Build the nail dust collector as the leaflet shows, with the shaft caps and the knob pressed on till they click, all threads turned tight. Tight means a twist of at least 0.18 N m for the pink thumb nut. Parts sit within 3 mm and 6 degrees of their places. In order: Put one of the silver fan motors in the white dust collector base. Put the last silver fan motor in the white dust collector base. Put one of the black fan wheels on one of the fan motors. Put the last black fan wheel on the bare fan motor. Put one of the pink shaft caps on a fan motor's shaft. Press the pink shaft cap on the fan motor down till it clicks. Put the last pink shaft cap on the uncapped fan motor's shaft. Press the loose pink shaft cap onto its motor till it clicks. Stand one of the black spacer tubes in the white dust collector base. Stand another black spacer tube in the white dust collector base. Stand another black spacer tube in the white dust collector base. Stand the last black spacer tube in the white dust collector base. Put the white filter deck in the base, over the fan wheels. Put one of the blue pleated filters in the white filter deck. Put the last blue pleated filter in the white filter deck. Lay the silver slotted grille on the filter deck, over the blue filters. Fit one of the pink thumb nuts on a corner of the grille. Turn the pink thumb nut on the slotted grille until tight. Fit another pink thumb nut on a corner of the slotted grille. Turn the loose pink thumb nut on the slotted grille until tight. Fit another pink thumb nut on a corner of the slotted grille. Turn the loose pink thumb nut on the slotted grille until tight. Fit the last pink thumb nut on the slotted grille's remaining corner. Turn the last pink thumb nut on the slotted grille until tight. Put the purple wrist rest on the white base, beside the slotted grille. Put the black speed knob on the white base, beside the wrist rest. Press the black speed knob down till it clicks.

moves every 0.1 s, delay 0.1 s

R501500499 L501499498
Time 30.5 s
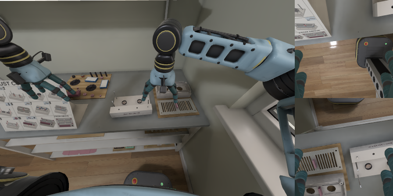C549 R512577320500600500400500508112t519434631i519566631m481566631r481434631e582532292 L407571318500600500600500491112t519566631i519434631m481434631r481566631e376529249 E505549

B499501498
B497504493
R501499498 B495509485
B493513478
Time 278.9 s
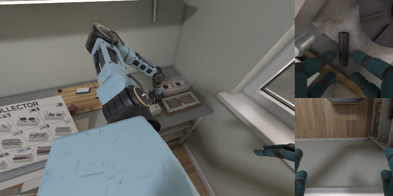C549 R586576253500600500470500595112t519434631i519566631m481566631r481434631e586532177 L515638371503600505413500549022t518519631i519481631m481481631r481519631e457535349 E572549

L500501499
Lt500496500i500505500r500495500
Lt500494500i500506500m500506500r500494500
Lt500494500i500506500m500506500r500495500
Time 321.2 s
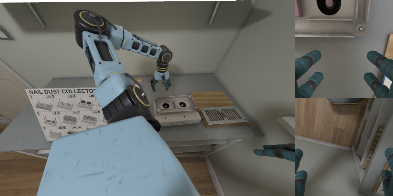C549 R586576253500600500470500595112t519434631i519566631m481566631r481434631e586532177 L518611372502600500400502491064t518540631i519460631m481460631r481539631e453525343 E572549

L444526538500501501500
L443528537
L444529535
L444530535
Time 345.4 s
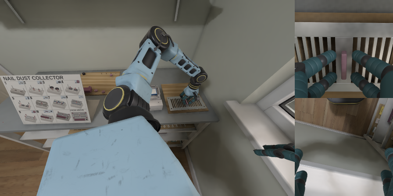C549 R585576253500600500470500595112t519434631i519566631m481566631r481434631e586532177 L568636362500600500400500492021t519519631i519482631m481482631r481518631e505538352 E572549

Lt500494499i500505500m500504500r500495500
hold
Lt500494500m500505500
Lt500496500i500505500m500505500r500495500
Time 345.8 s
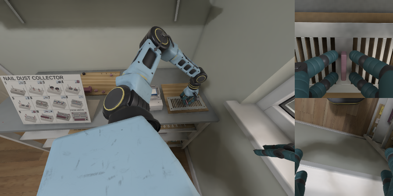C549 R585576253500600500470500595112t519434631i519566631m481566631r481434631e586532177 L568636362500600500400500492012t519513631i519486631m481485631r481514631e505538352 E572549

Lt500496500i500505500m500504500r500495500
Lt500495500m500505500
Lt500495500i500505500m500505500r500495500
Lt500499500i500501500m500501500r500499500
Lt500491495i500516493m500515493r500485493
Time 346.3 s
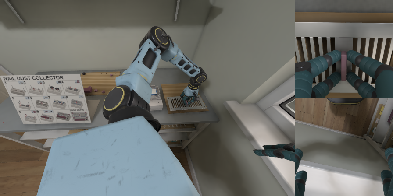C549 R585576253500600500470500595112t519434631i519566631m481566631r481434631e586532177 L568636362500600500400500492005t519510632i519489632m481489632r481510632e505538353 E572549

Lt500482489i500529482m500528483r500472483
Lt500475484i500536473m500536474r500464474
Lt500477485i500535474m500534475r500466475
Lt500477486i500534475m500534476
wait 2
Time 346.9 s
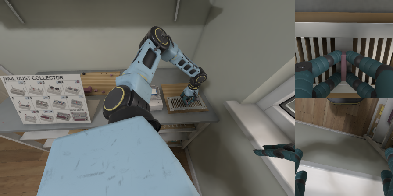C549 R585576253500600500470500595112t519434631i519566631m481566631r481434631e586532177 L568636362500600500400500492001t519508630i519491630m481491630r481508630e505538352 E572549

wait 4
L499488498
L499477498
L496467499
L490461500
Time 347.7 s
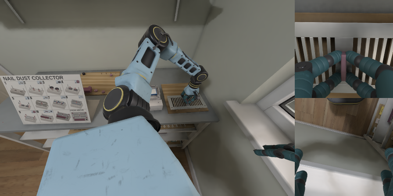C549 R585576253500600500470500595112t519434631i519566631m481566631r481434631e586532176 L568630362500600500400500493001t519508630i519491630m481491630r481508630e502536353 E572549

L481459503
L473459505
L466462506e456499504
L462465507e451509504
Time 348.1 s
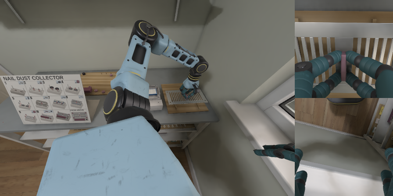C549 R585576253500600500470500595112t519434631i519566631m481566631r481434631e586532177 L561617364501600500400501493001t519508630i519491630m481491630r481508630e489534354 E572549

L458468507
L457471506e446561504
L461477504e461599499
L466483502e477600492
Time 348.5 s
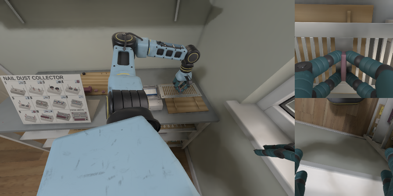C549 R586576253500600500470500595112t519434631i519566631m481566631r481434631e586532177 L549608367501600500400501492001t519508630i519491630m481491630r481508630e475542356 E572549

L466488503e486573487
L460490504501499502500e480546484
L454491505e474531483
L448494506e469521482
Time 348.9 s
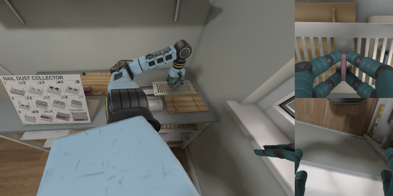C549 R586576252500600500470500595112t519434631i519566631m481566631r481434631e586532176 L538604368502600500400502493001t519508630i519491630m481491630r481508630e467571352 E572549

L446497506t500478487e466514481
L446500506500499502500e464509480
L447503505e463505478
R500500498 L447505504e462501476
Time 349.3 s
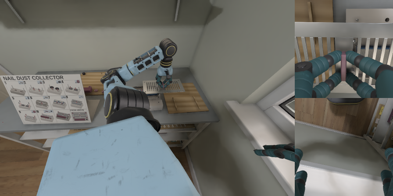C549 R586576253500600500470500595112t519434631i519566631m481566631r481434631e586532176 L522603370502600500400502492001t519508630i519491630m481491630r481508630e457578345 E572549

L447506504e462498474
L447507504500499501500e465501472
L448509504e470505471
L452511504
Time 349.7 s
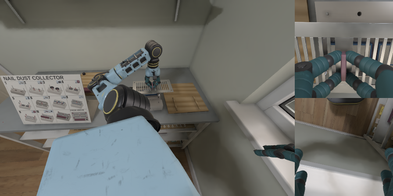C549 R586576253500600500470500595112t519434631i519566631m481566631r481434631e586532177 L505606372502600500400502491001t519508630i519491630m481491630r481508630e445579337 E572549

L456512503
L466513502
L475512501
L485508500
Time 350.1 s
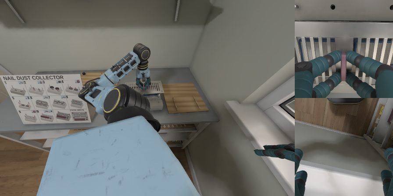C549 R586576253500600500470500595112t519434631i519566631m481566631r481434631e586532177 L492610374501600500400501491001t519508630i519491630m481491630r481508630e437582328 E572549

hold
hold
hold
hold
L500503498501500500500
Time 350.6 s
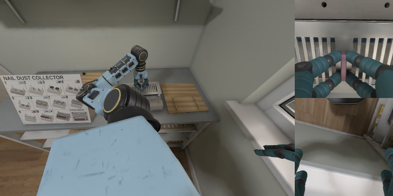C549 R586576253500600500470500595112t519434631i519566631m481566631r481434631e586532177 L489612374501600500400501491001t519508630i519491630m481491630r481508630e436583325 E572549

L500508498501500499500
L499510498
L499510499
L499509499
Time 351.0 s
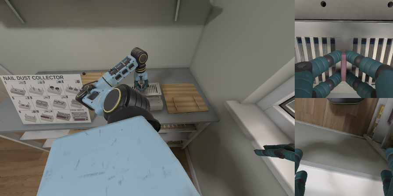C549 R586576253500600500470500595112t519434631i519566631m481566631r481434631e586532177 L489615374501600500400501491001t519508630i519491630m481491630r481508630e435583324 E572549

L499508499
L499505498
hold
hold
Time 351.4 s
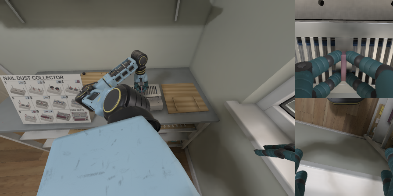C549 R586576253500600500470500595112t519434631i519566631m481566631r481434631e586532177 L489618374501600500400501491001t519508630i519491630m481491630r481508630e435584323 E572549

hold
L499502499
L499504499
L499506499
L499505499
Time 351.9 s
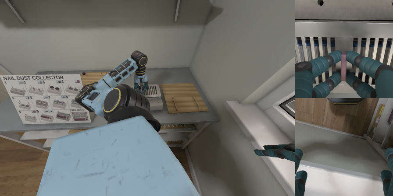C549 R586576253500600500470500595112t519434631i519566631m481566631r481434631e586532177 L489619374501600501400502491001t519508630i519491630m481491630r481508630e435584323 E572549

hold
Lt500479488i500535475m500534475
hold
hold
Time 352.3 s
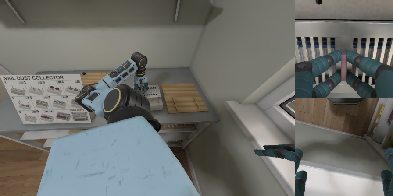C549 R586576253500600500470500595112t519434631i519566631m481566631r481434631e586532177 L489620374501600500400502491001t519508630i519491630m481491630r481508630e435585322 E572549

hold
L500500498t500484492i500528483m500527483r500473484
Lt500494498i500510496m500510496r500490496
Lt500501500i500499500m500499500r500501500
L499500499t500503500i500497500m500497500r500503500
Lt500505500i500495500m500495500r500505500
Lt500508500i500492500m500493500r500508500
Li500491500m500493500r500510500
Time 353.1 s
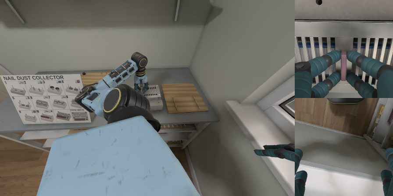C549 R586576253500600500470500595112t519434631i519566631m481566631r481434631e586532177 L489620374501600501400502491007t519512630i519488631m481488631r481511631e435585322 E572549

Li500494500m500496500
L500497499i500498500m500498500r500503500
L500487499t500501501r500502501
L502477500t500501501m500501500
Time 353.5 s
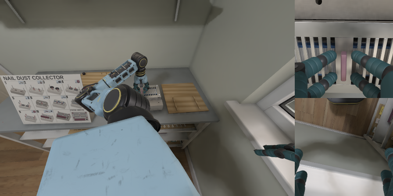C549 R586576253500600500470500595112t519434631i519566631m481566631r481434631e586532177 L489620374501600500400501491020t519518630i519482631m481482631r481519630e435584323 E572549

L510471506t500497499i500506498m500506498r500495498
L521471514t500500501i500500501m500499500r500499500
L534473523t500501500
L543474529t500501501i500497501m500497501e531475546
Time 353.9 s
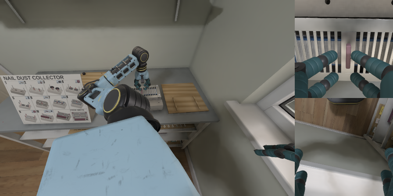C549 R586576253500600500470500595112t519434631i519566631m481566631r481434631e587532177 L492612376502600500400502491017t519517630i519484630m481485630r481517630e438583328 E572549

L549478532i500499500e535469546
L551483534501500501500
L552490534
L551495533
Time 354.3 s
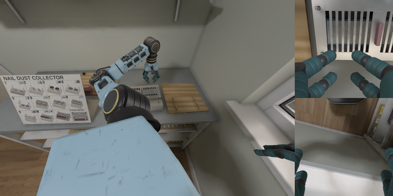C549 R586576253500600500470500595112t519434631i519566631m481566631r481434631e586532176 L507606386501600500400500491020t519518631i519482631m481482631r481518631e449574342 E572549

L544498529
L534499523
L521499514
hold
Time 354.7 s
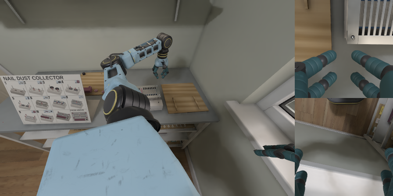C549 R586576252500600500470500595112t519434631i519566631m481566631r481434631e586532176 L522605396499600499400499491020t519518631i519482631m481482631r481518631e461562352 E572549

hold
hold
hold
hold
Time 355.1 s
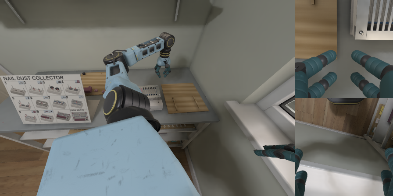C549 R586576252500600500470500595112t519434631i519566631m481566631r481434631e586532176 L525605398500600500400500491020t519518631i519482631m481482631r481518631e464560353 E572549

hold
hold
L499500498
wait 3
L500499499
L501499498
L505499497500501500500
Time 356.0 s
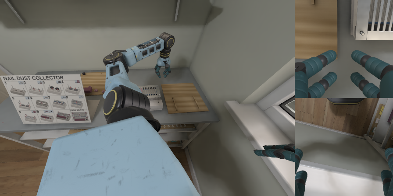C549 R586576252500600500470500595112t519434631i519566631m481566631r481434631e586532176 L525605398500600501400500491020t519518631i519482631m481482631r481518631e463560353 E572549

L509500494500503500500
L515499492500505501500
L519499490500507501500
L523498489500508501500e516488505
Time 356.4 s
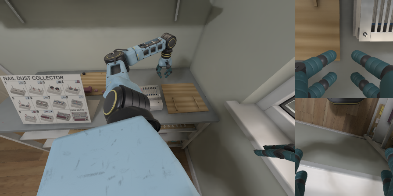C549 R586576252500600500470500595112t519434631i519566631m481566631r481434631e586532176 L529605397500600500400500494020t519518631i519482631m481482631r481518631e466558354 E572549

L523496489501509501500
L521493491502509502500
L517491494503508503500e516480503
L510488498504506504500e513481502
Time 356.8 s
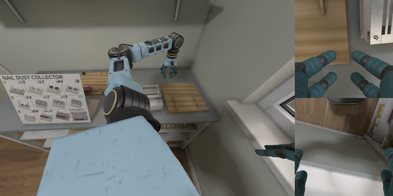C549 R586575252500600500470500595112t519434631i519566631m481566631r481434631e586531176 L535603394498600502400498503020t519518631i519482631m481482631r481518631e470554355 E572549

Re501499501 L500485503505504504500e508463499
L489482510506501504500e501458496
L473478519507496504500e493451492
L453473529508490504500e483450488
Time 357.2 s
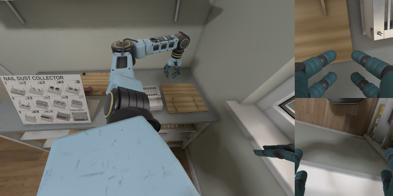C549 R586576252500600500470500595112t519434631i519566631m481566631r481434631e586532176 L540602393494600506401493510020t519518631i519482631m481482631r481518631e474547356 E572549

L436474532507486503500e474456484
L428478529505484502500e470466482
L421482525504481501500e466474480
L415488521502479500500e463482479
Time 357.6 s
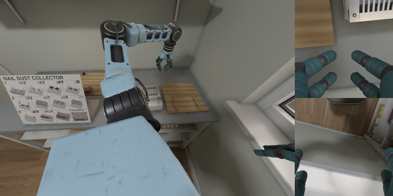C549 R586576252500600500470500595112t519434631i519566631m481566631r481434631e586532177 L523593404490599513401490498020t519518631i519482631m481482631r481518631e467532351 E572549

L411495515500477498500e461488477
L410502507498477496500e461495477
L413510500497477495500e461500476
L419516493496478494500e464505477
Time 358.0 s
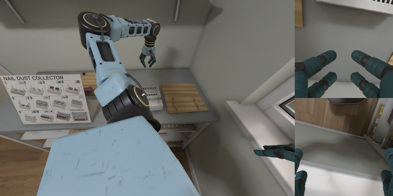C549 R586576252500600500470500595112t519434631i519566631m481566631r481434631e586532176 L495591410489599511404493473020t519518631i519482631m481482631r481518631e454527344 E572549

L429521488495480494500e468508479
L440523485495483494500e472512482
L452522484495485494500
L463520485496488495500
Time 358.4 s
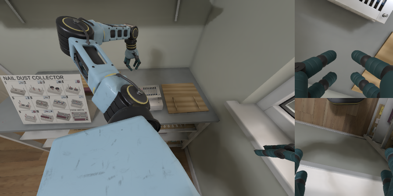C549 R586576252500600500470500595112t519434631i519566631m481566631r481434631e587532176 L471597408495600505412498452020t519518631i519482631m481482631r481518631e442529336 E572549

L474515488497492497500
L485509492
L493503496499498500500
L497500498499499500500
